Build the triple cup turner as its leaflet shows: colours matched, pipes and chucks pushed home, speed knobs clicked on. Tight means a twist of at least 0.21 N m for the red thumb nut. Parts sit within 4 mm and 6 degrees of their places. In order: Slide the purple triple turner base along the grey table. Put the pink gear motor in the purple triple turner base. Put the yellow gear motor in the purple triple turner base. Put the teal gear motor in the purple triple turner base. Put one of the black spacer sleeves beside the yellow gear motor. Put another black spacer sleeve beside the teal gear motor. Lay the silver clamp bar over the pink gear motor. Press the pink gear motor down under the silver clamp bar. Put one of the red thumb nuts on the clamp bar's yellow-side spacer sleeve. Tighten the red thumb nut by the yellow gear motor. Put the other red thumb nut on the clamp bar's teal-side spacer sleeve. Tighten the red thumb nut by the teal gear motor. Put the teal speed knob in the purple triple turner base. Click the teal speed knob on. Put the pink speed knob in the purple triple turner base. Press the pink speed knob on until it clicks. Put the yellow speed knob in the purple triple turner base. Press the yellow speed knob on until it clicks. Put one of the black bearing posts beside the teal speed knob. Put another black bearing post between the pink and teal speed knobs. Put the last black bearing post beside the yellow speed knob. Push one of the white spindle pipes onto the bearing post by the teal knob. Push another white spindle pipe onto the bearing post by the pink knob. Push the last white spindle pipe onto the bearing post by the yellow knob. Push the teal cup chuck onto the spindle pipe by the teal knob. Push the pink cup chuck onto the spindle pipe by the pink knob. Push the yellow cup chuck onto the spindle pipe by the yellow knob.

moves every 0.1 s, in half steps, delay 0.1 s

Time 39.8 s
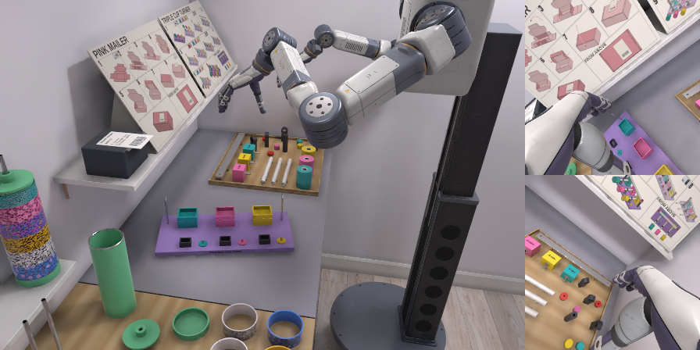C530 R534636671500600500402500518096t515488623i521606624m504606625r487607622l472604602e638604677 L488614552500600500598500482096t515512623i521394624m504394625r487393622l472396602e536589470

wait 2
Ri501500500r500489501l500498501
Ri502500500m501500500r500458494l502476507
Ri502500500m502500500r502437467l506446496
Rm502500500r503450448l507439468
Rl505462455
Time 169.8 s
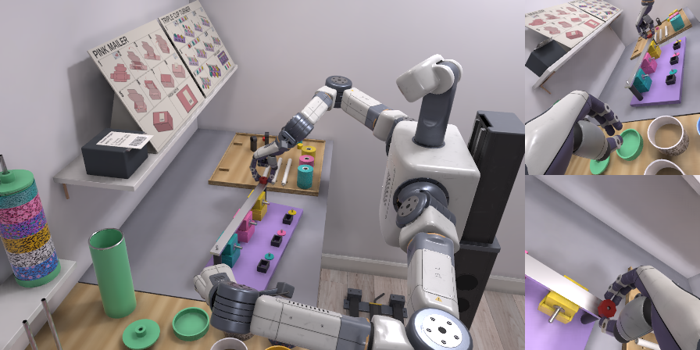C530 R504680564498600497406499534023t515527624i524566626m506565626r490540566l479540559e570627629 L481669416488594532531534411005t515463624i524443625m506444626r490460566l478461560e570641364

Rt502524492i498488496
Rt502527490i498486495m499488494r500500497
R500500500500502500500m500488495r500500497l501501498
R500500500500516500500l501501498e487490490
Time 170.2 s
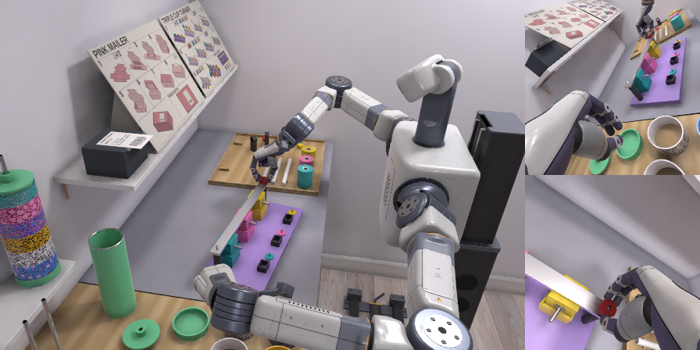C530 R504681563498600497406499535020t515529624i524565625m505564625r490540562l479540556e570627629 L481669416488594532531534411005t515463624i524443625m506444626r490460566l478461560e570641364

R500500500500532500500r500500497l500501498
R500500500500542500500t503527490m500488495r500500497l500500498
R500500500500546500500l500500498
R500500500500546500500t506529489i496485495m499486494r500501498l500500498
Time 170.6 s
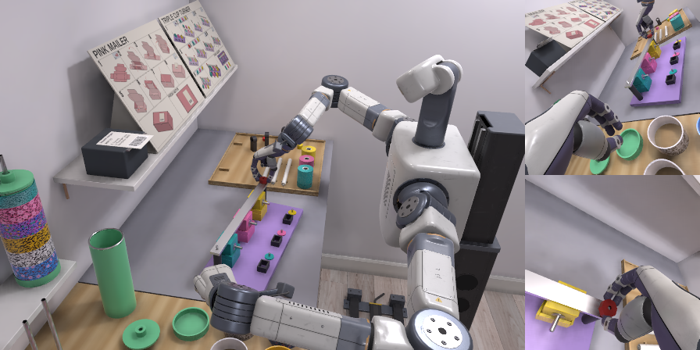C530 R504681563497600497417499555020t511529624i525564625m506565625r491540559l479541553e564626625 L481669416488594532531534411005t515463624i524443625m506444626r490460566l478461560e570641364

R500500503502546499500t509532486i496484494m499484492l500501498
R501500502502546499500t511535484i496482493m499482492r499501498
R501500502500544500500t512535484m500484492r499501499l500501499e466492468
R501500502500530500500t513535484i496482493
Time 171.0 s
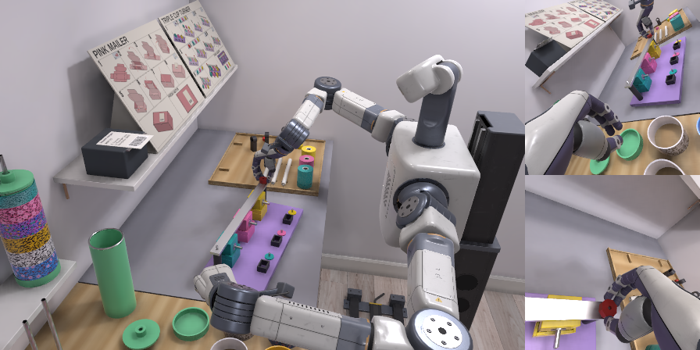C530 R504681563496600499436499577017t508531623i525563625m506563624r490541557l478542551e557625619 L481669416488594532531534411005t515463624i524443625m506444626r490460566l478461560e570641364

R500498503t515534484i496482493m499483492r500502499
hold
Rt517534484
hold
Rt510518494i498491497m500491496
Rt499500500i500499500m501500500
Rt500498500i500502500m500502500
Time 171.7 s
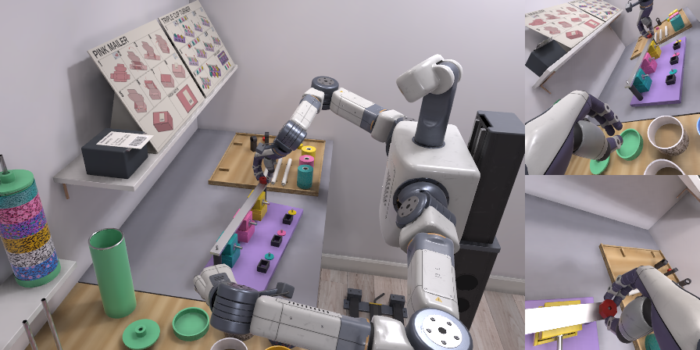C530 R504681563496600499441499581018t507530623i524563625m506563624r490543556l478542551e556625618 L481669416488594532531534411005t515463624i524443625m506444626r490460566l478461560e570641364

Rt500497500i500504500m500504500
Rt503492500i500508500m499508500r500499502l500499501
Rt506492501i499508501m500506501r500497503l500500503
Rt507495501i499504500r500498506l500499503
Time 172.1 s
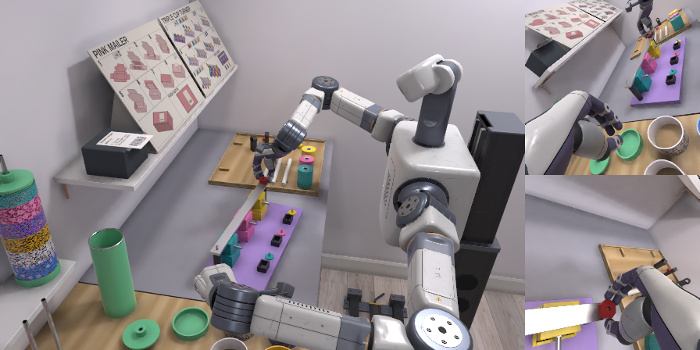C530 R504680564496600499441499581030t508524623i525569625m506570625r490542557l478541552e556625618 L481669416488594532531534411005t515463624i524443625m506444626r490460566l478461560e570641364

Rt505499501r500499504l501498506
R502500499500494500500i500499500
R502500499500482500500r500500502l500500503
R502500499500478500500t501501500r500500502l500500502
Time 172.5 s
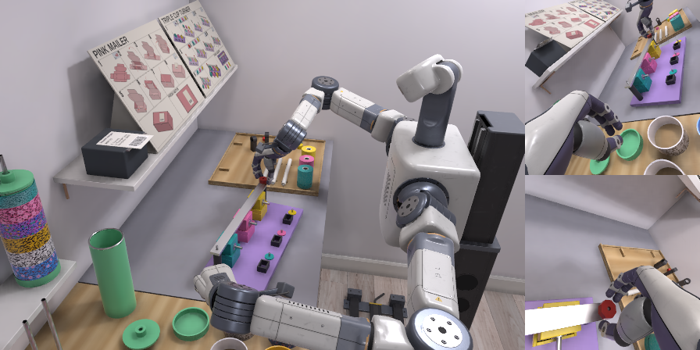C530 R504680563496600499439499580035t514521624i524572625m506571625r490540562l479539558e557625619 L481669416488594532531534411005t515463624i524443625m506444626r490460566l478461560e570641364

R500500500500484500500r500500502
R500500500r500500502
R500500500r500500502
Rr500500502
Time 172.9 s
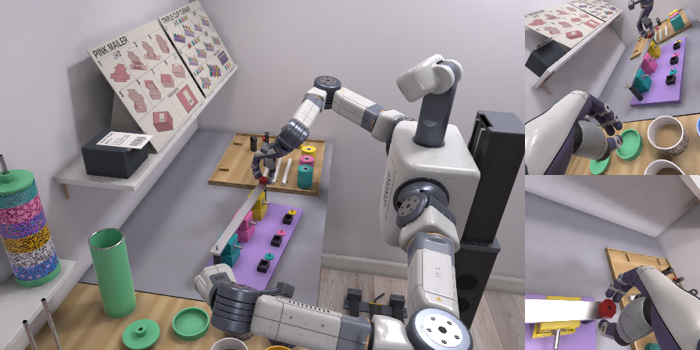C530 R504680563496600499432499574034t515522624i524571625m506571625r490540565l478539559e559625620 L481669416488594532531534411005t515463624i524443625m506444626r490460566l478461560e570641364

Rt500505500i500495500m500495500
hold
Ri500495500m500495500
Rt500504500i500495500m500495500
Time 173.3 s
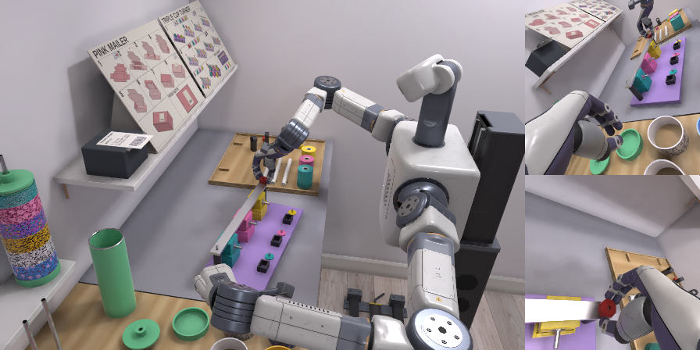C530 R504680563496600499432499574026t515526624i524567625m506567625r490540566l479539559e559625620 L481669416488594532531534411005t515463624i524443625m506444626r490460566l478461560e570641364

Rt500504500i500495500m500495500
Rt500499500i500500499m500494500
Rt501509498i499495498m500495498r500500499
Rt503528490i498486495m499488494r500500497l500500498
Rt505542480i497478492m499481489
Rt504534486i497483494m499485492r500500497l501500497
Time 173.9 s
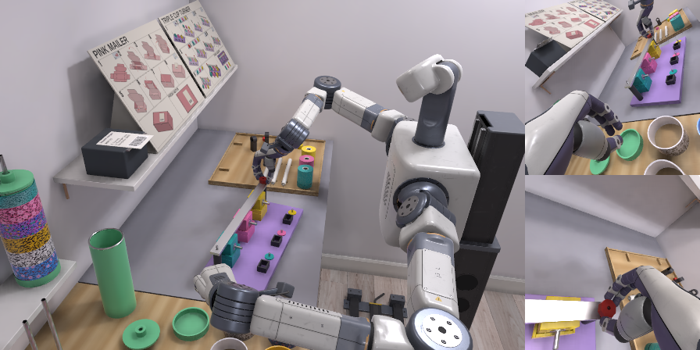C530 R504681563496600499432499574020t514529624i524564625m506563625r490540564l478540558e559625620 L481669416488594532531534411005t515463624i524443625m506444626r490460566l478461560e570641364

Rt505533486i497482494m499484492r500500497
Rt505535484i496481493m499483491r500500497l501501498
R500500500500502500500t506535484r500500497l500501498
R500500500500512500500t506537483i497479493m499482491r500500497l500500498
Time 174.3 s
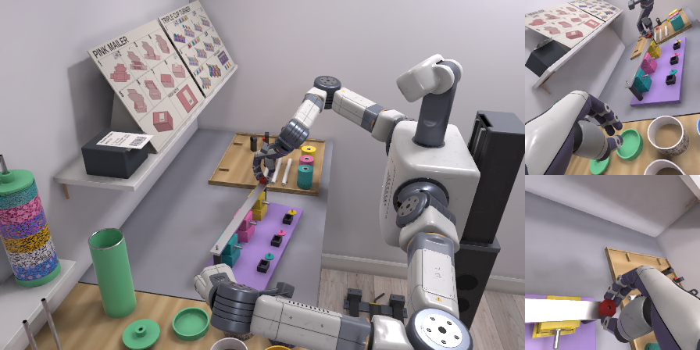C530 R504681563496600499432499574019t514529624i524564625m507563625r490540561l479540555e559625620 L481669416488594532531534411005t515463624i524443625m506444626r490460566l478461560e570641364

R499500498500524500500t506539481i497478492m498481490l500500498
R499500498500534500500r500501498l500501498e476486473
R499500498500538500500t508541479i495478491m498479489l500501498e475474469
R500500500500526500500t511545475i495476489m498477487r500501498
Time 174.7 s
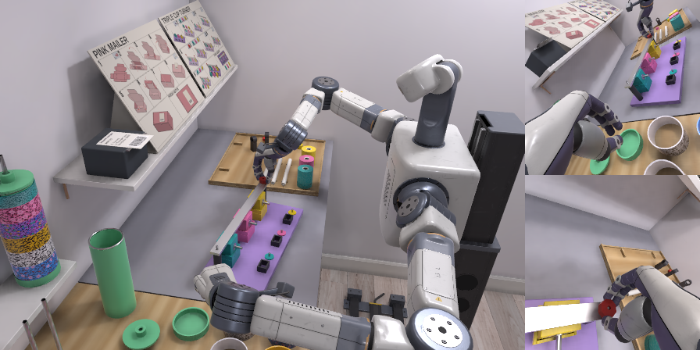C530 R504681563496600499445498583018t511530624i525563625m507563625r490541558l479541553e555623616 L481669416488594532531534411005t515463624i524443625m506444626r490460566l478461560e570641364

Rt513545475i495477490r499501499l500501498
Rm496475487r499501499l500501499
Rt516544475m499476487r499501499
hold
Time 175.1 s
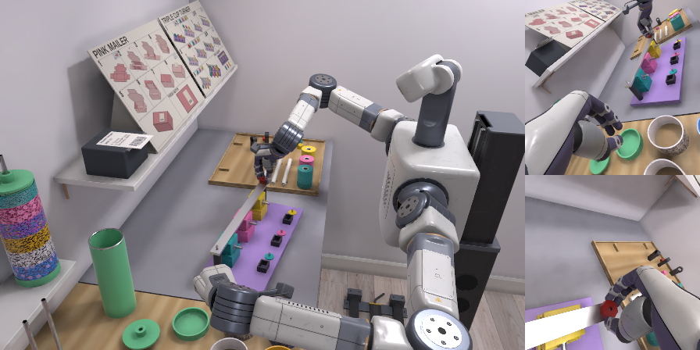C530 R503681563496600499452498587018t508530623i520564625m505563625r490542556l478542551e554622615 L481669416489594532532534411005t515463624i524443625m506444626r490460566l478461560e570641364

Rt509525491i500487496m500488495
Rt499500500i500499500m498499500
Rt498498500i499502500m498502500
Rt499497500i499504500m499504500
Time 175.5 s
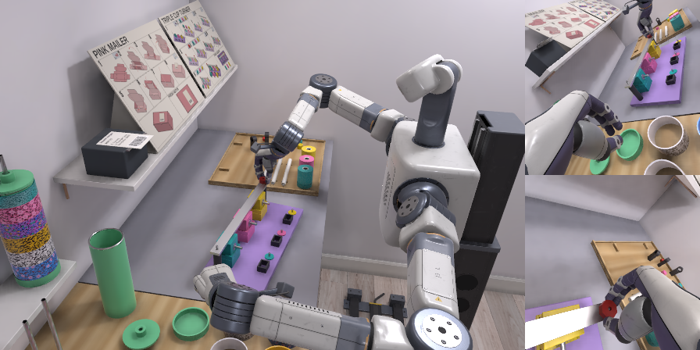C530 R504680563496600499452498588022t509528624i521565626m506564626r490542556l478542551e554622615 L481669416489594532531534411005t515463624i524443625m506444626r490460566l478461560e570641364

Rt502492500i500509500m499508500r500500502l500499502
R503500500t504493500i502509500m500508500r500499504l500499503
Rt505496501i502506500m500504500r501497505l501498505
Ri502499500m501500500r500499506l500499503
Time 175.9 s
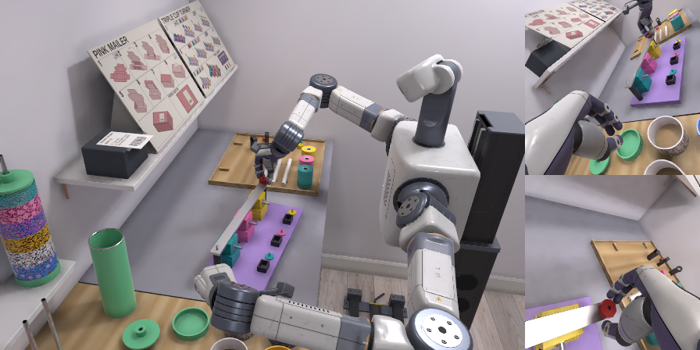C530 R504681563496600499452499588038t511521624i522574626m505572625r490541559l478541553e554622615 L481669416488594532531534411005t515463624i524443625m506444626r490460566l478461560e570641364

Rt503501501m501499500r500500504l501498503
Rt502501500r500501503l501498503
Rr500500502l501499503
Rr500500502
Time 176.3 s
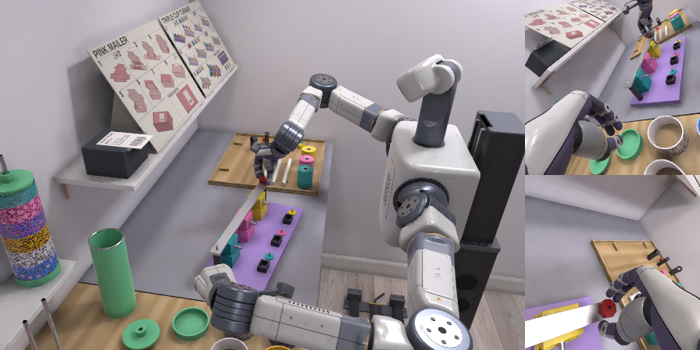C530 R504681563496600499452499588035t515521625i523572626m506572625r490540565l479538558e554622615 L481669416488594532531534411005t515463624i524443625m506444626r490460566l478461560e570641364

hold
Rl500500501
hold
R500500500500494500500
R498500501500464500500
R498500501500428500500e553500549
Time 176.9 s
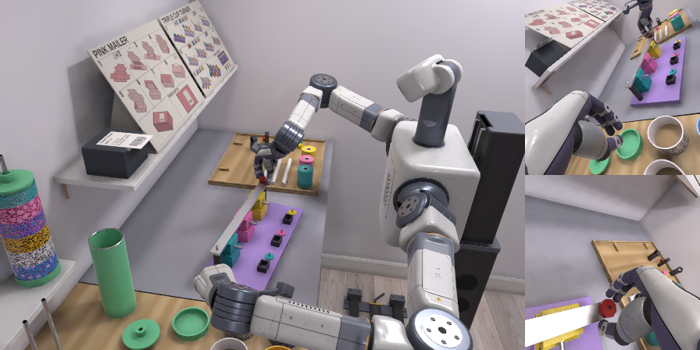C530 R504681563496600499446499584035t515521624i523572626m506572625r490540566l479539560e555622616 L481669416488594532531534411005t515463624i524443625m506444626r490460566l478461560e570641364

R498500501500402500500
R498500501500402500500
R498500501500432500500e557506541
hold
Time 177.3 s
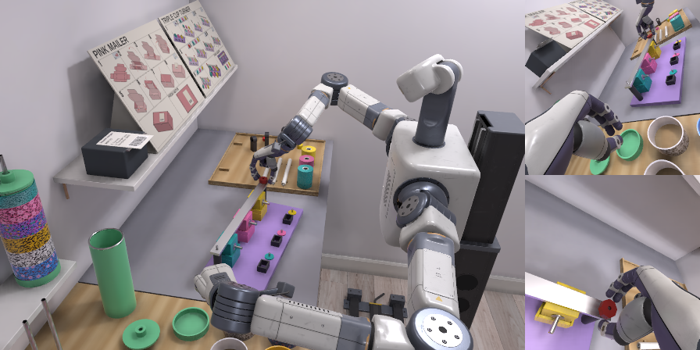C530 R504681564498600498409499542035t515521624i523572626m506572625r490540566l479539560e568623627 L481669416488594532531534411005t515463624i524443625m506444626r490460566l478461560e570641364

hold
hold
R500500500498500501500
hold
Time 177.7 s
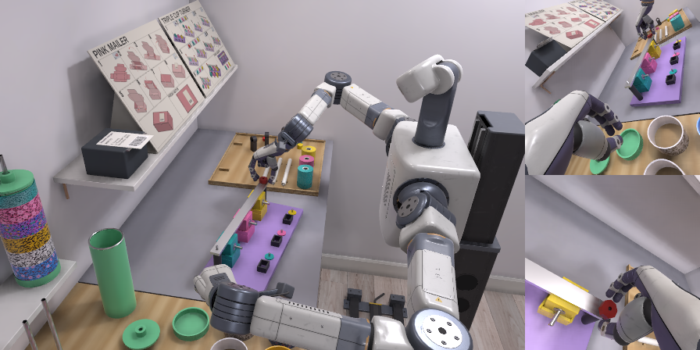C530 R504681563498600497408499539035t515521624i523572626m506572625r490540566l479539560e569623627 L481669416488594532531534411005t515463624i524443625m506444626r490460566l478461560e570641364

hold
Rt508499500
hold
hold
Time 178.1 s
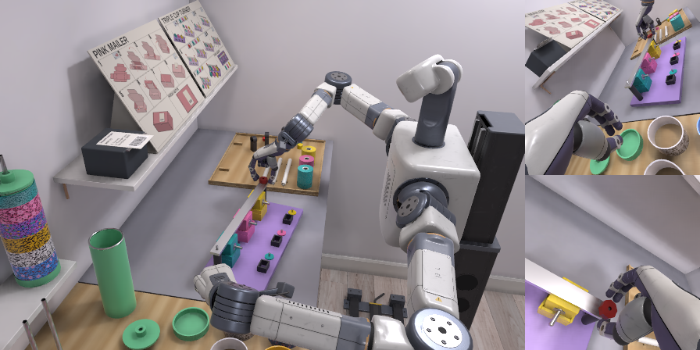C530 R504681563497600497408499539036t521521624i523572626m506572625r490540566l479539560e569623628 L481669416488594532531534411005t515463624i524443625m506444626r490460566l478461560e570641364

hold
Rt501500500
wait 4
Rt500515501i498491501m498489501
Rt501530495i498481494m498481492
Rt501530494i498481494m499481492
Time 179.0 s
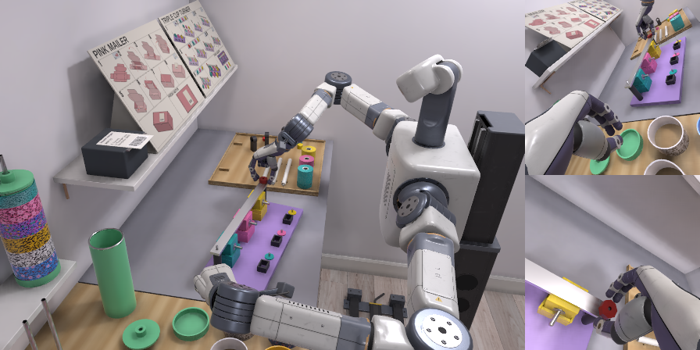C530 R504681563497600497408499539024t523527625i522567626m505566626r490540566l479539560e569623628 L481669416488594532531534411005t515463624i524443625m506444626r490460566l478461560e570641364

Rt502539485i499481493m500482491
Rt501542481i499481492m501482490
hold
R498500501t501540481
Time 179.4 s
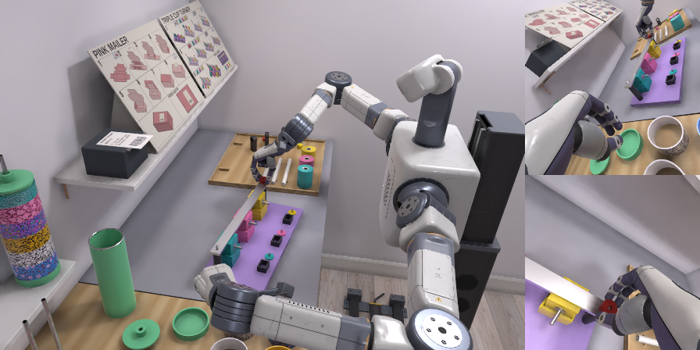C530 R504681563498600497408499538017t524531626i524565625m503562624r490540566l479539560e569623628 L481669416488594532531534411005t515463624i524443625m506444626r490460566l478461560e570641364

Rt502540482m502484491
Rt502539482
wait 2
R497498500500518500500
R497500500500534500500
R497500500501546502500
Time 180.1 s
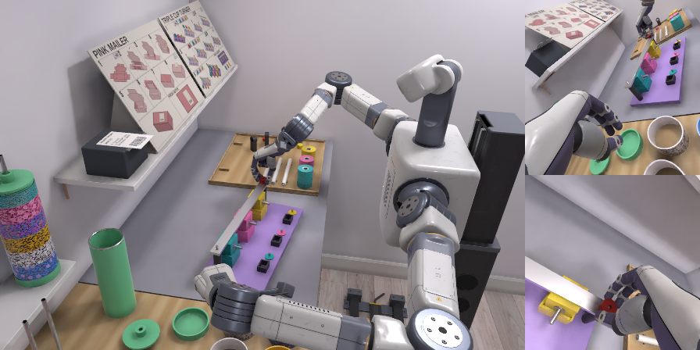C530 R504681563498600497410499543017t524531626i524565625m503561623r490540566l479539560e567623626 L481669416488594532531534411005t515463624i524443625m506444626r490460566l478461560e570641364

R497500500501544502500
R498500501501532502500
hold
hold
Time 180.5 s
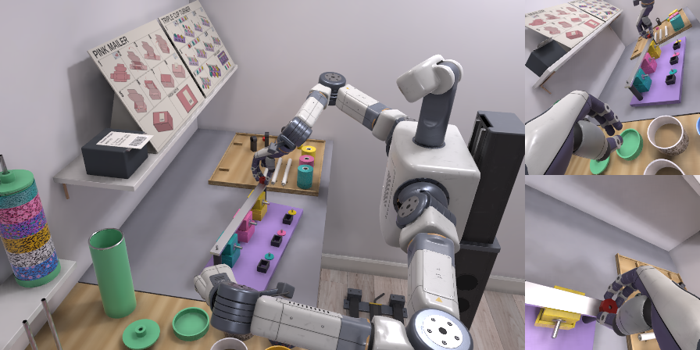C530 R504681563497600498422499562018t521531626i525565625m503563624r490540566l479539560e562622623 L481669416488594532531534411005t515463624i524443625m506444626r490460566l478461560e570641364

hold
Rt504521493i498490497m501491496
Rt499500500i500499500m500499500
Rt500498500i500502500m500502500
Rt500497500i500504500m499505500
R498500501t499489499i500510500m500511501
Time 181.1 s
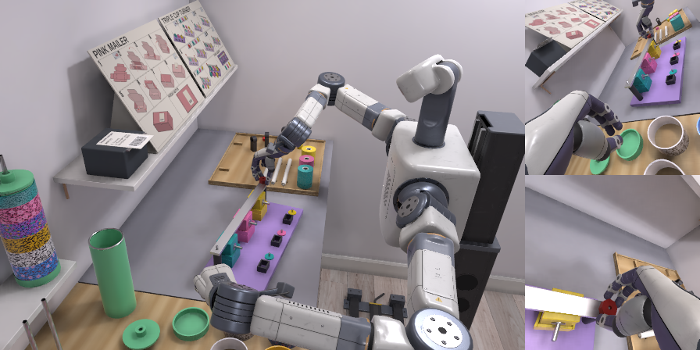C530 R504681563496600498423499563024t521527626i525567625m502565624r490540566l479539560e562622623 L481669416488594532531534411005t515463624i524443625m506444626r490460566l478461560e570641364

Rt496490498i499510500m502509501
Rt495494498i499504500m503503501
Rt496501499i499497500m503499501
hold
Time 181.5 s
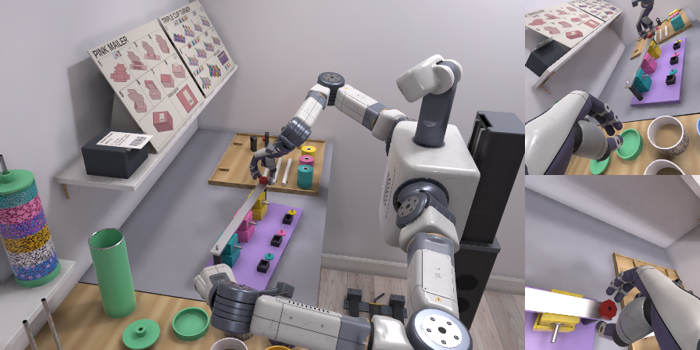C530 R504681563496600498423498564039t516519624i524574625m505572625r490540566l479539560e562622622 L481669416488594532531534411005t515463624i524443625m506444626r490460566l478461560e570641364

Rt499500500i499500500m501503500
hold
hold
hold
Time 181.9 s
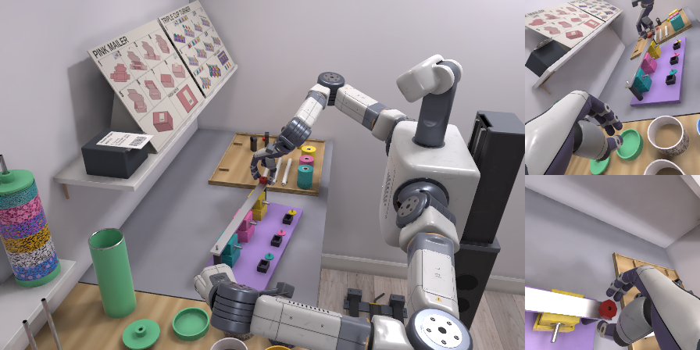C530 R504681563496600498423498564040t516519624i523574625m506575625r490540566l479539560e562622622 L481669416488594532531534411005t515463624i524443625m506444626r490460566l478461560e570641364

R500490500
R501472502
R501464523
R501470561500498500500e554494538
R501488602500496497500e585504557
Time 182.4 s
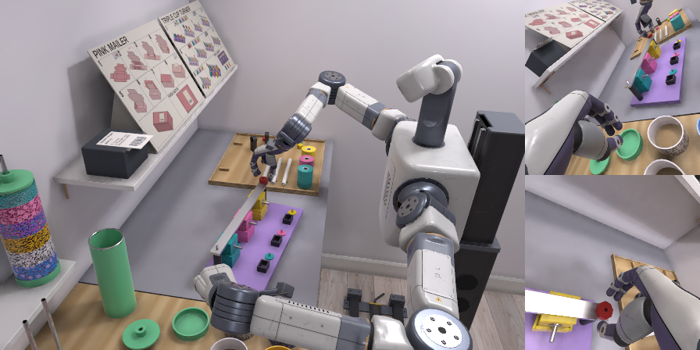C530 R504676565496600498423498564040t516519624i523574625m506575625r490540566l479539560e566621625 L481669416488594532531534411005t515463624i524443625m506444626r490460566l478461560e570641364

R504500631
R504506641500494500500
R504506644500494500500
R504506647502494499500
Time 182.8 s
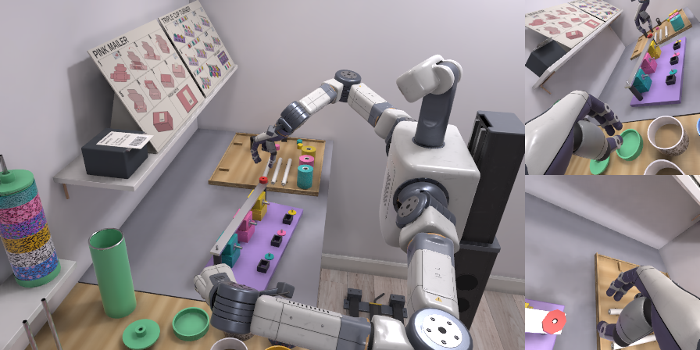C530 R504676589498600498421499561040t516519624i523574625m506575625r490540566l479539560e586626636 L481669416488594532531534411005t515463624i524443625m506444626r490460566l478461560e570641364

R504506647502496499500e597524529
R504508644503494500500
R501508644501494502500
R503508645502494499500
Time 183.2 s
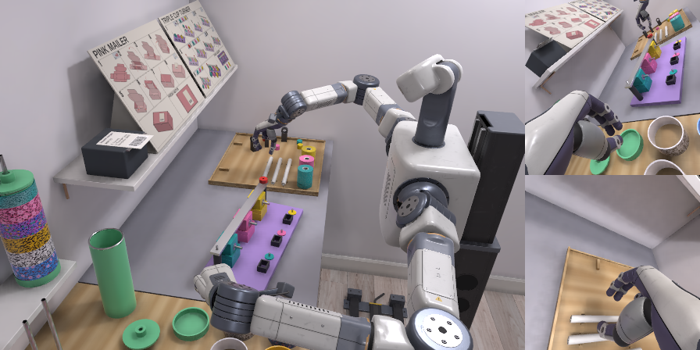C530 R505677616498600499419500558040t516519624i523574625m506575625r490540566l479539560e603630641 L481669416488594532531534411005t515463624i524443625m506444626r490460566l478461560e570641364

R503506645502494499500
R503506645
R504508644503494500500
R504508644
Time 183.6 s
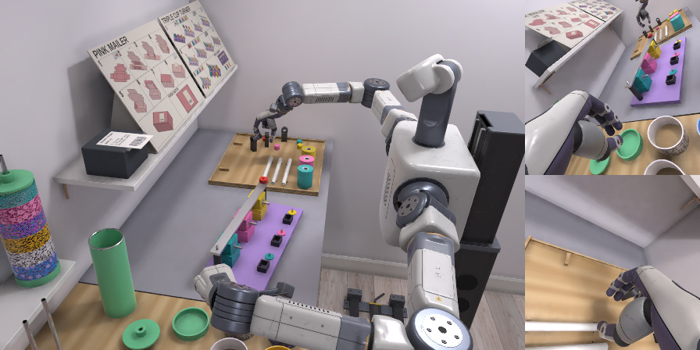C530 R506678644499600499417500555040t516519624i523574625m506575625r490540566l479539560e610633642 L481669416488594532531534411005t515463624i524443625m506444626r490460566l478461560e570641364

R504506644503494500500e499498498
R504506647502494499500e483490498
R503506645
R503510642502494499500
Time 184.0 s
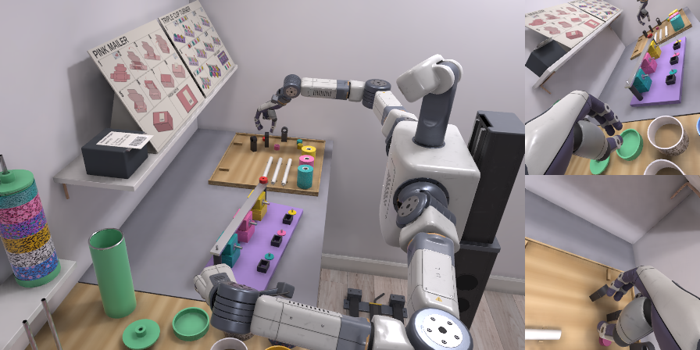C530 R507680671500600499414501552040t516519624i523574625m506575625r490540566l479539560e607632641 L481669416488594532531534411005t515463624i524443625m506444626r490460566l478461560e570641364

R503520640503494500500
R502538612503494500500
R500568570503496500500
R499578527502496499500
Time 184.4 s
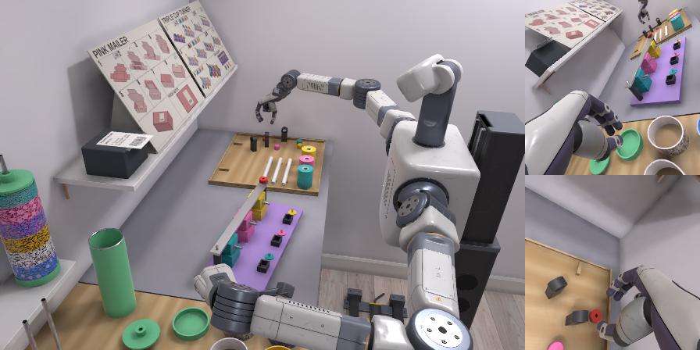C530 R507685695500600500413500549040t516519624i523574625m506575625r490540566l479539560e597634640 L481669416488594532531534411005t515463624i524443625m506444626r490460566l478461560e570641364

R499568506
R500540500
R500518500
hold
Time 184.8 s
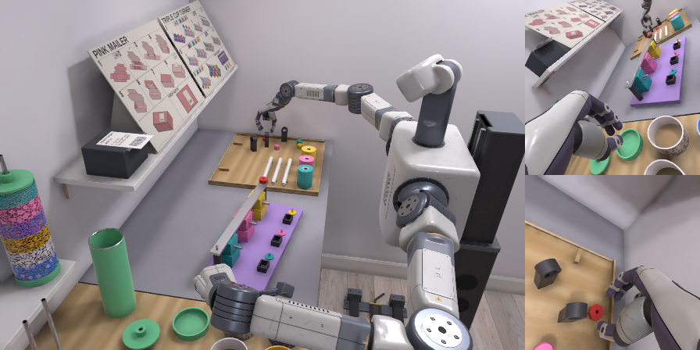C530 R507696697501600500412501547040t516519624i523574625m506575625r490540566l479539560e595638640 L481669416488594532531534411005t515463624i524443625m506444626r490460566l478461560e570641364

R499500498
hold
R500502500
R500512500
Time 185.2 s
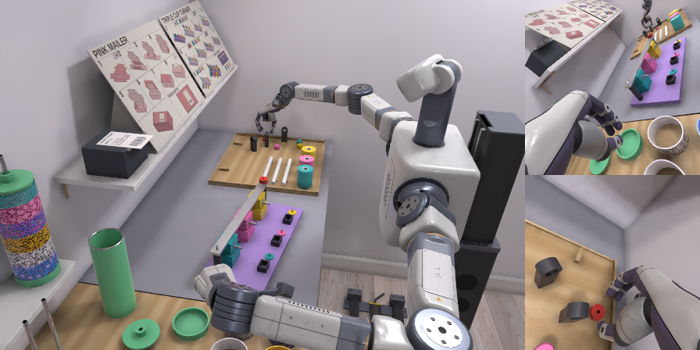C530 R507696697501600500412501547040t516519624i523574625m506575625r490540566l479539560e595638640 L481669416488594532531534411005t515463624i524443625m506444626r490460566l478461560e570641364

R499526498
R497540497
R497546500500500503500
R498540501
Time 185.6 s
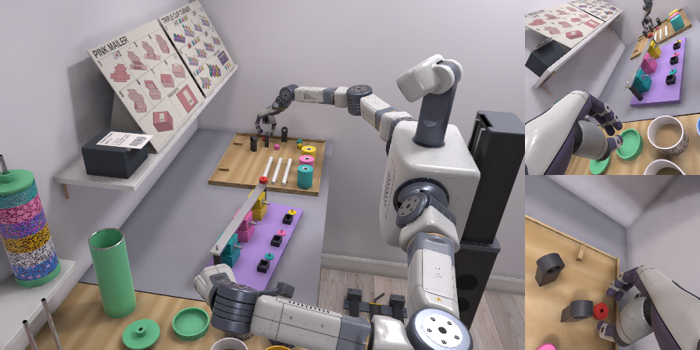C530 R507701697501600500412501547040t516519624i523574625m506575625r490540566l479539560e594640639 L481669416488594532531534411005t515463624i524443625m506444626r490460566l478461560e570641364

R501530502
R500516500
hold
hold
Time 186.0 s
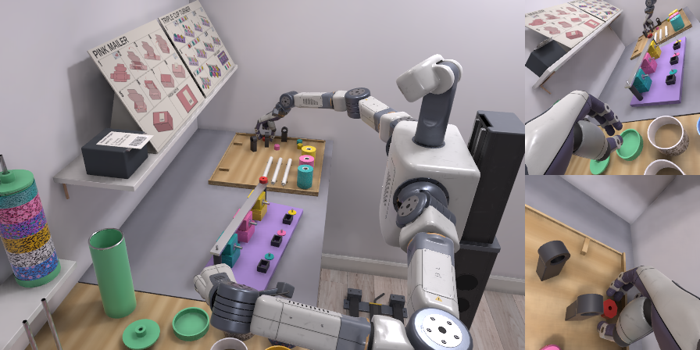C530 R507706697500600500412500547040t516519624i523574625m506575625r490540566l479539560e593642639 L481669416488594532531534411005t515463624i524443625m506444626r490460566l478461560e570641364

hold
Rt499505500i500496500m500495500
hold
Rt500505500i500496500
Rt500504500i500496500m500495500
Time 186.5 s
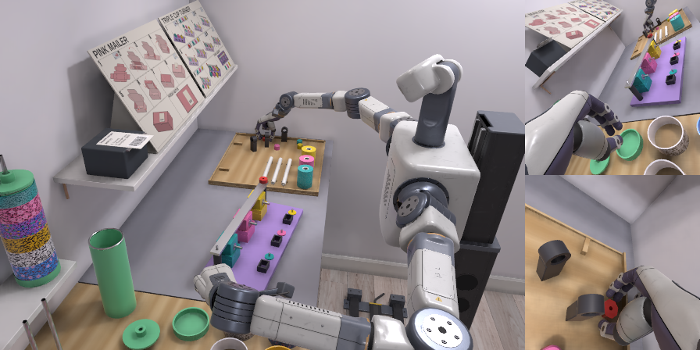C530 R507706697500600500412500547032t515523624i523571625m506571625r490540566l479539560e593642639 L481669416488594532531534411005t515463624i524443625m506444626r490460566l478461560e570641364

Rt500504500i500496500
Rt500504500i500496500m500495500
Rt500504500i500496500m500495500
Rt500499500i500501500
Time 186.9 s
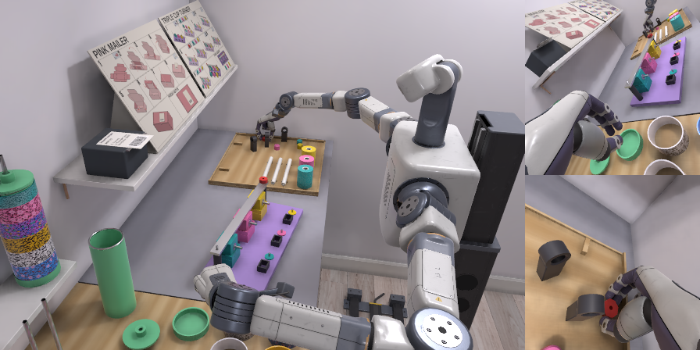C530 R507706697500600500412500547024t515527625i523567625m506566625r490540566l479539560e593642639 L481669416488594532531534411005t515463624i524443625m506444626r490460566l478461560e570641364

Rt500505499i500499500m500499499
Rt501512497i500496499m500497498r500500498l500501498
Rt501517495i499494498m500495497r500500497l501500497
Rt501512497i499495499m500495498l501501497
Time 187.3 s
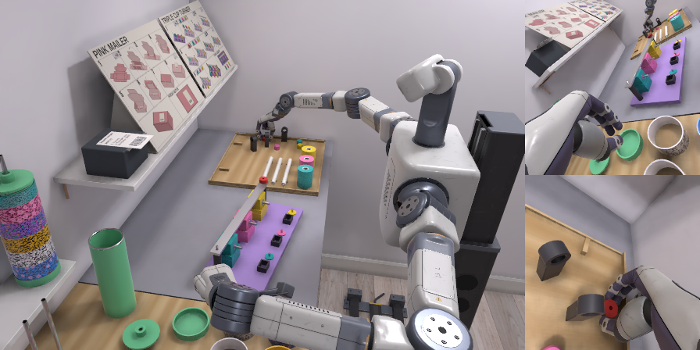C530 R507706697500600500412500547022t515528624i524566625m506565625r490540565l478539558e593642639 L481669416488594532531534411005t515463624i524443625m506444626r490460566l478461560e570641364

R500496500i499494498m500494498r500500497l501501497
R500480500t501511497i499493498r500500497
R500456500t501512497l500500498e507478502 Le500502500
R500426500r500500497l500500498e511470504
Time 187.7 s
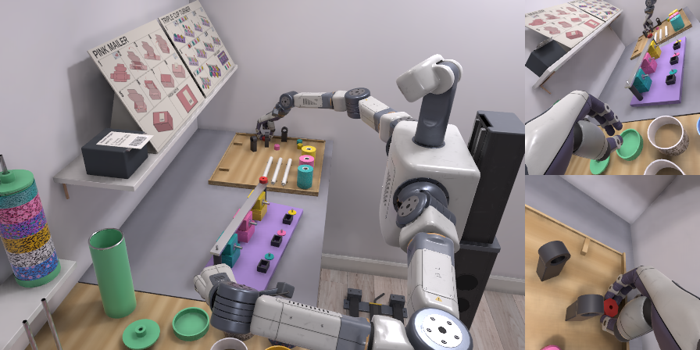C530 R507704697500600500412500547022t515529624i523566625m506565625r490540561l479540555e594640639 L481669416488594532531534411005t515463624i524443625m506444626r490460566l478461560e570641364

R501404494500498500500t501513497m500493498l500500498e515464503
R494402461500494500500r500501497l500501498e531468506
R488416422500488500500l500501498e540472508
R482448383499482498500t501514496i500493499r500501498e545484507
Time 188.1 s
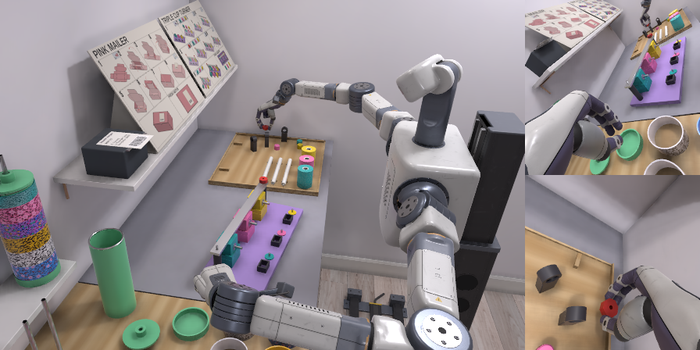C530 R506688693500600500411500545022t515529624i523566625m506565625r490541558l478541552e599634641 L481669416488594532531534411005t515463624i524443625m506444626r490460566l478461560e570641364

R481474363499478498500t502516495i499492498m500492497r500501499l500501499e541492505
R478490350500476500500e529496504
R477494348500476500500r499501499
R477494348500476500500r499501499
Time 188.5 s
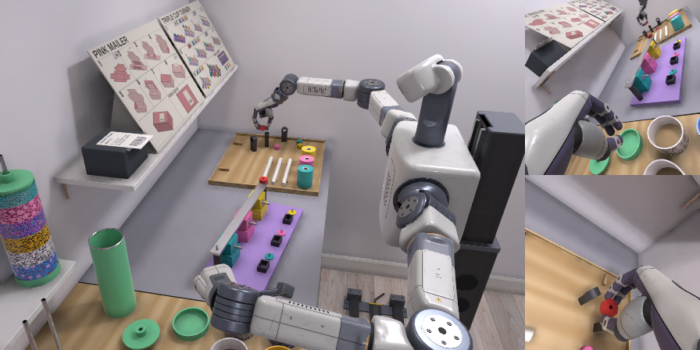C530 R502682667500600501406500533021t515529624i523566625m506565625r490542557l478542551e606633641 L481669416488594532531534411005t515463624i524443625m506444626r490460566l478461560e570641364

R475494347499476498500
R477494348499476498500
R477494348499476498500
R477492348498476501500e464484494
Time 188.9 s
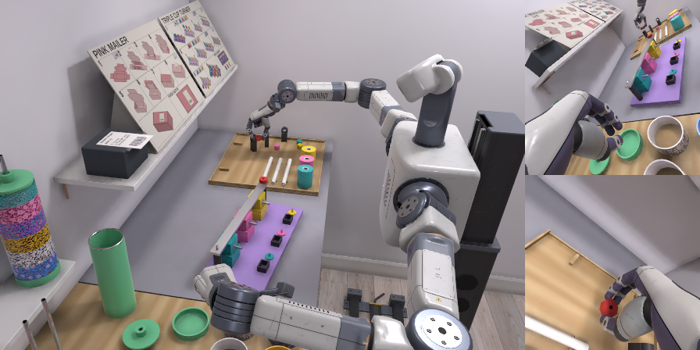C530 R498681639500600501402500518021t515529624i523566625m506565625r490543556l478542551e603633641 L481669416488594532531534411005t515463624i524443625m506444626r490460566l478461560e570641364

R475492347498476501500
R477492348498476501500
R477494348499476498500
R476494351499476498500
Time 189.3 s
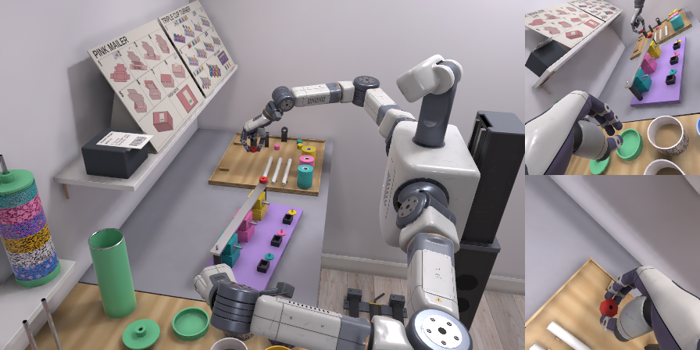C530 R493679610499600501400499502021t515529624i523566625m506565625r490543556l478542551e594629639 L481669416488594532531534411005t515463624i524443625m506444626r490460566l478461560e570641364

R476492351499476498500e420476472
R477492348500476500500
R477492348500476500500
R477492348498476501500
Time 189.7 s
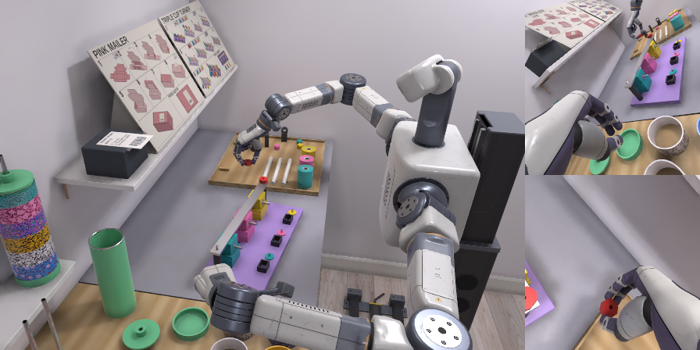C530 R489678582500600501401500487021t515529624i523566625m506565625r490543556l478542551e578626633 L481669416488594532531534411005t515463624i524443625m506444626r490460566l478461560e570641364

R477492348498476501500e407480444
R477494348500478500500e406480435
R477492348500478500500e408476426
R477494348500476500500e410486419
